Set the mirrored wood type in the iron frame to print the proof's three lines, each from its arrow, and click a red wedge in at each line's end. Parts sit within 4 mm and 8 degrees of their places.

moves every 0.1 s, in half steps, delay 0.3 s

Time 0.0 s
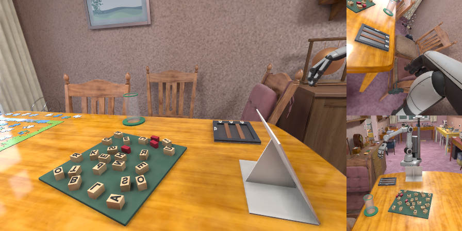C520 R679540438500600500419500559136t521485675i530648677m506649678r482650673l460647646e736456325

hold
R500494500
R500482500e500482500
R500466498e500464500
R500452498e500456500
R500446500e500458498
R500450500e500460500
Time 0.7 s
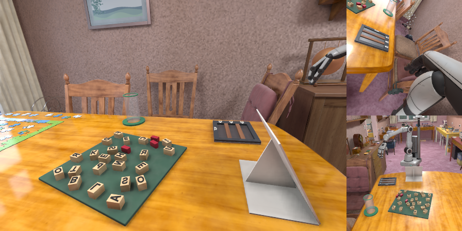C520 R679536438500600500419500559136t521485675i530648677m506649678r482650673l460647646e736453325

R502458500e500460500
R502464500e500460500
R500462500e500460500
R500460500e500460500
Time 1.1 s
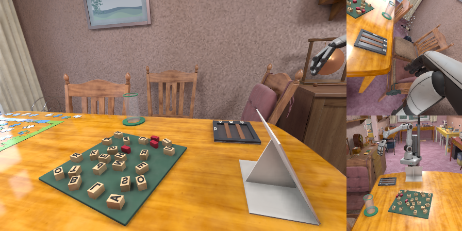C520 R679526438500600500419500559136t521485675i530648677m506649678r482650673l460647646e736444325

R500466498e500460500
R502482499e500468502
hold
R500500500
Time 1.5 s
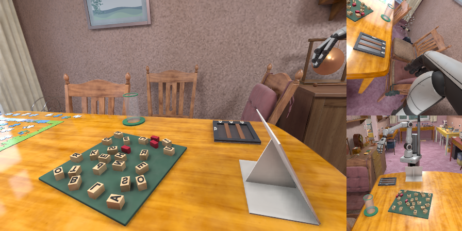C520 R679518438500600500419500559136t521485675i530648677m506649678r482650673l460647646e736435325

hold
hold
hold
B502502505
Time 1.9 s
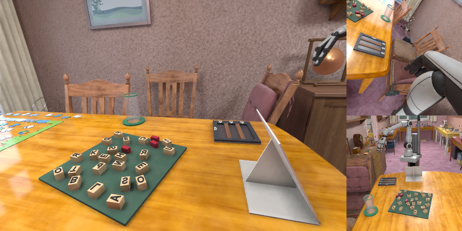C520 R679517438500600500419500559136t521485675i530648677m506649678r482650673l460647646e736433325

B506506517
B511512533
B516517548
B520522559
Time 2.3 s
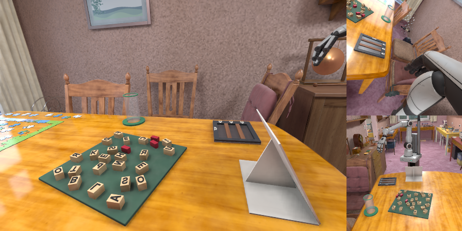C520 R674517435500600500417500556136t521484675i530648677m506649678r482650673l460647646e734433325

B522525567
B523525568
B522524566
B519522560
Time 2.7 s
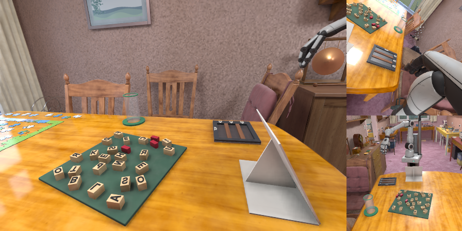C520 R646517420500600500409500542136t521484675i530648677m506649678r482650673l460647646e723433320

B516518550
B511512534
B506506518
hold
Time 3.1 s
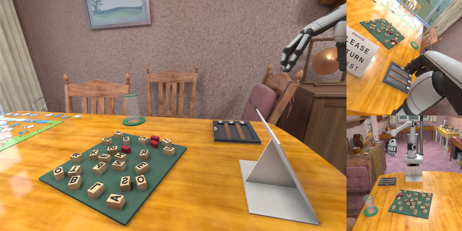C520 R618517397501600500403500525136t521484675i530648677m506649678r482650673l460647646e712433313

hold
hold
hold
hold
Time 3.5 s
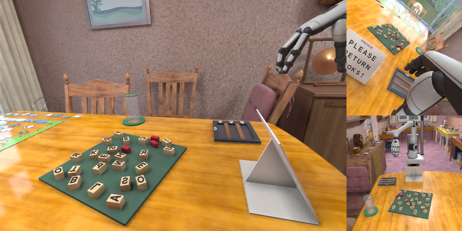C520 R614517393500600500402500522136t521484675i530648677m506649678r482650673l460647646e711433312

B503501500
B511503500
B521506500
B532510500
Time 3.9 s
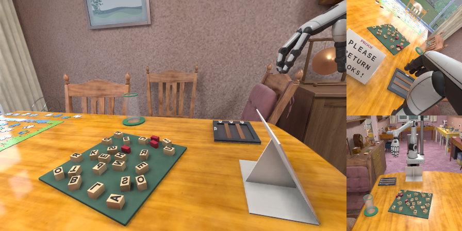C520 R614517393500600500402500522136t521484675i530648677m506649678r482650673l460647646e710433312

B542513500
B550515500
B556517500
B560518499
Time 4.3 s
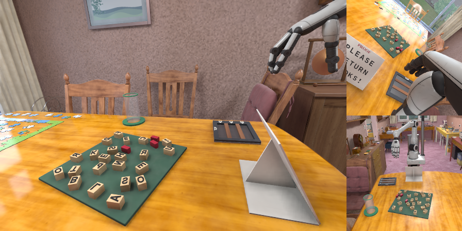C520 R598517392500600500403500522136t521484675i530648677m506649678r482650673l460647646e697433311

B563519499
B564519500
B563519500
B560518500
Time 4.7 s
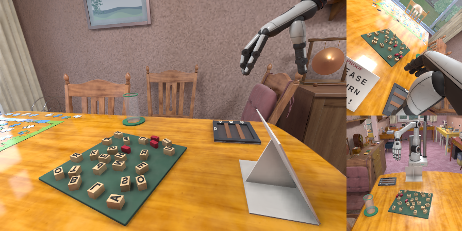C520 R574517391500600500403500522136t521484675i530648677m506649678r482650673l460647646e670433309

B555517500
B549515500
B541512499
B531509499
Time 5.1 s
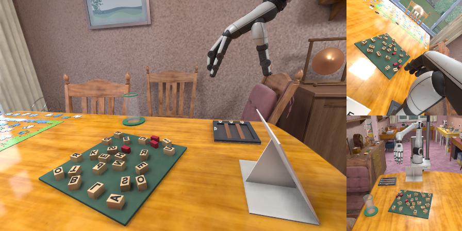C520 R547517389500600500403500522136t521484675i530648677m506649678r482650673l460647646e643433308

B521506500
B510503500
hold
hold
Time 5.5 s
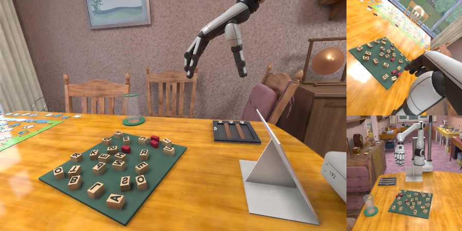C520 R531517388500600500403500522136t521484675i530648677m506649678r482650673l460647646e628433307

hold
hold
hold
hold
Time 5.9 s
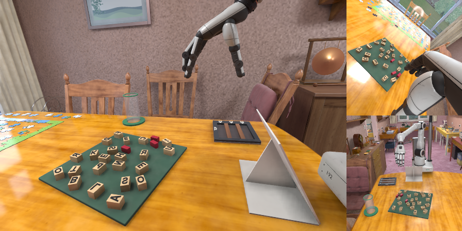C520 R532517389500600500403500523136t521484675i530648677m506649678r482650673l460647646e628433307

hold
Ri499500500m500496500
Ri497500500m500472496r500482502l500495503
Ri494500500m501433475r500445491l503462510
Ri493500499m502424442r502415454l509421491
Rm503449437r504431429l510418449
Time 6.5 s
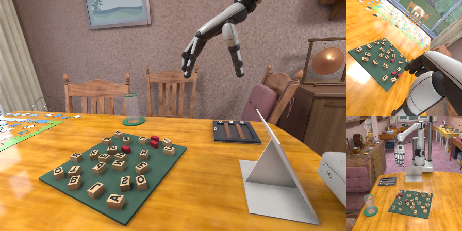C520 R532517389500600500403500523136t521485675i529649677m506646678r482649673l460647646e628433307

Rm502482458r502471439l505453434
Rr501495472l500491456
Rm500500495r501500494l500504485
Rt500501500i500501500m500500498r501500494l501501493
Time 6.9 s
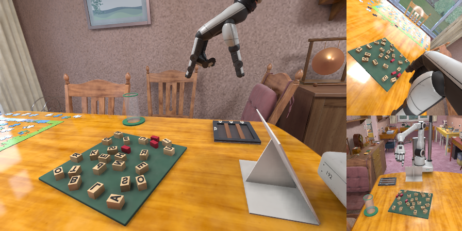C520 R532517389500600500403500523098t521484675i522644678m508563615r485557614l470555617e628433307

R494494499500502500500t500506501i500495500l501500495
R486484497500504500500t500511501i500490500
R467478492498508500500t500515501i500488500
R447476490496512501500t500513501i500489500
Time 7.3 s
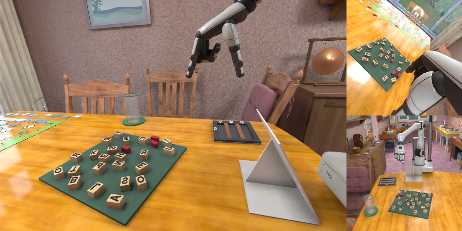C520 R531517388500600500403500523094t522487676i522642678m509562606r486557595l470555585e628433307

R428484491496518501500t500512500i500488500
R416496491498522501500t500512500i500489500
R411512494497524503500t500510500i500489500
R410526499497526505500t500510500i500488494
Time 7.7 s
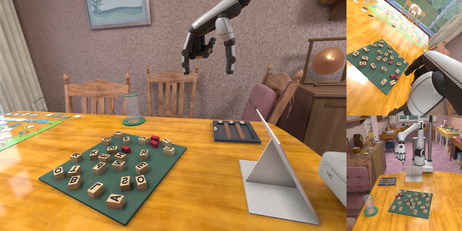C520 R521512387500600497405501532068t522504677i522625678m509562606r486557594l470556585e626433311

R415540505497528503500t500509498i500488488
R418548508497528503500t500509495i501489481
R424554511499526506500t500509489i502490485
R429558514499526506500t501509483i501497491
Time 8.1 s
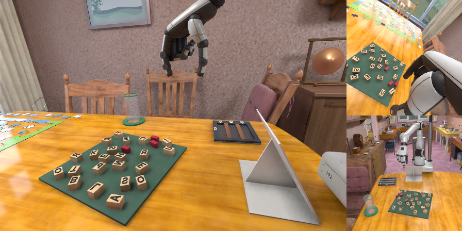C520 R503516386499600495412501548049t522516677i522610674m509562606r486557594l470556585e616433319

R435560514499526504500t500505489i501497497
R438558512501526504500t501504489i500498499
R440554509501528504500t501504494i500497500
R443552507501530504500t501504496
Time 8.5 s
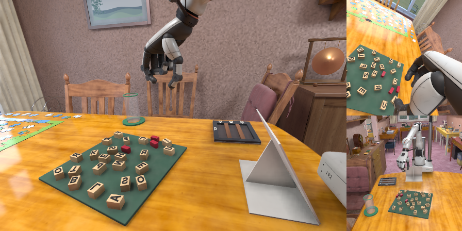C520 R487528388496600493423502564031t523529662i524600656m509562606r486557594l470556585e601436326

R445550506501530504500t500504499
R444550501499532504500t500503500
R440552494499536504500
R437556487501542504500
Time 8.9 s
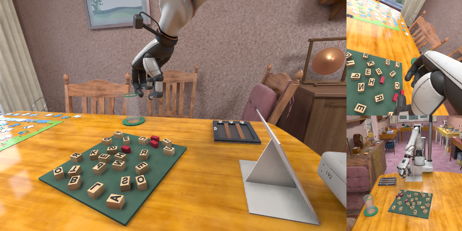C520 R473540390493599493438501579025t524533655i524597656m509562606r486557594l470556585e588441331

R436560477501546504500
R432562466501552504500
R431564453501556504500
R431564445503556505500
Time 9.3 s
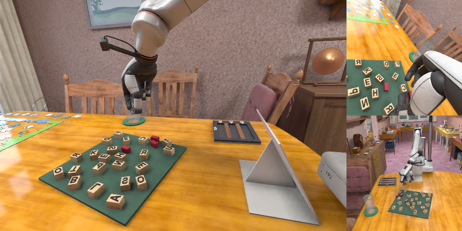C520 R457553387488599494467502595023t523536655i524597656m509562606r486557594l470556585e571450332

R438562440503554505500
R446560442501550504500
R458556451501540502500
R472550463500528502500
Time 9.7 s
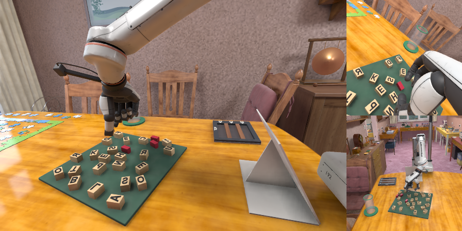C520 R443565378484599500504501600023t523536655i524597656m509562606r486557594l470556585e551469327

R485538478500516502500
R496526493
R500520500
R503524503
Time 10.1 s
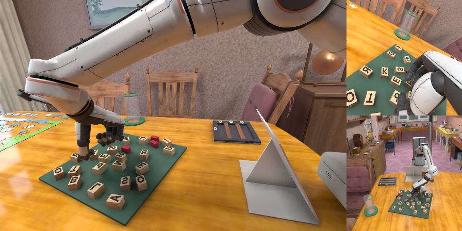C520 R435577369483598505531500595023t523536655i524597656m509562606r486557594l470556585e539488322

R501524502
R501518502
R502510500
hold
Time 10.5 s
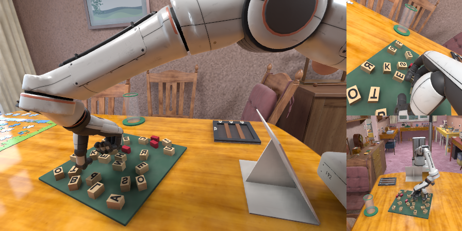C520 R434582368483598505532500595023t523536655i524597656m509562606r486557594l470556585e538491323

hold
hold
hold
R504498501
